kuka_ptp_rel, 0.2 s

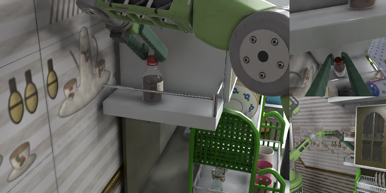R joints -64 42 50 -53 72 78, 634 596 146, 81 -7 -58, -8 -100 1, 30. Torso joints 221. Camera -291 288 432, 87 31 -39, 33 -94 -1

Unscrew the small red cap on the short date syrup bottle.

PTP_REL {A1 1.37, A2 -5.84, A3 10.25, A4 0.40, A5 -9.89, A6 -2.68}
GRIP(21.2)
